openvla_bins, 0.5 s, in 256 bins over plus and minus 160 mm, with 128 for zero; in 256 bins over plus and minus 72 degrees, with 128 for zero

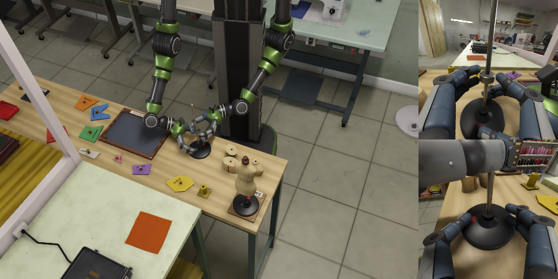R -51 26 1676, 73 66 -17, -63 56 -55, 60, tips 0 -39 146, 12 38 147, -12 38 147. L -50 -27 1608, -59 66 -48, -81 -42 42, 27, tips 0 22 145, 12 -21 147, -12 -22 146. Base. Camera 1338, -8 -63 -78

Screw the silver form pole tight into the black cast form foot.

128 128 128 128 128 128 134 128 127 128 128 128 128 128 128 127 128 128 128 128 128 128 28 128 123 126 128 131 127 128 132 127 128 128 128
